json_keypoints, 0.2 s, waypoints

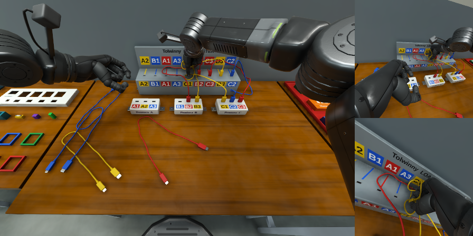R 736 -45 109, 8 3 -100, 98 -16 7, 0, tips 11 38 123, 16 55 125, 6 45 63, -10 43 56, -22 41 51. L 532 142 190, 4 -71 -70, -100 -6 0, 15, tips 17 -26 107, 17 -69 107, 6 -44 74, -10 -40 66, -21 -39 59. Base. Head 0 36. Camera 201 2 422, 64 0 -77, 0 -100 0
{"right": {"points": [727.0, -48.7, 228.8, 726.3, -43.5, 108.5, 746.0, -46.7, 109.9], "thumb": [11.4, 37.7, 123.2], "index": [16.2, 54.8, 125.0], "middle": [6.4, 44.8, 62.5], "ring": [-10.1, 43.1, 55.9], "little": [-21.7, 41.5, 51.3]}, "left": {"points": [526.5, 227.1, 274.4, 514.1, 140.8, 190.1, 549.3, 142.9, 190.1], "thumb": [17.1, -25.9, 106.6], "index": [17.2, -68.6, 107.4], "middle": [6.0, -43.7, 73.8], "ring": [-9.6, -39.8, 65.7], "little": [-21.5, -39.2, 59.5]}, "base": [0.0, 0.0, 0.000], "head": [0.000, 0.627]}

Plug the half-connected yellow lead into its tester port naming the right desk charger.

{"right": {"points": [727.6, -50.6, 220.5, 725.8, -45.4, 100.3, 745.4, -49.0, 101.5], "thumb": [17.5, 57.1, 115.7], "index": [20.3, 35.1, 116.3], "middle": [6.3, 45.0, 63.1], "ring": [-10.2, 43.4, 55.7], "little": [-21.2, 41.5, 51.3]}, "left": {"points": [526.6, 227.1, 274.5, 514.1, 140.8, 190.1, 549.6, 142.9, 190.2], "thumb": [17.1, -26.0, 106.6], "index": [17.0, -68.7, 107.2], "middle": [5.7, -43.8, 73.7], "ring": [-9.7, -40.4, 65.5], "little": [-21.3, -38.8, 59.8]}, "base": [-0.1, 0.0, 0.000], "head": [-0.003, 0.627]}
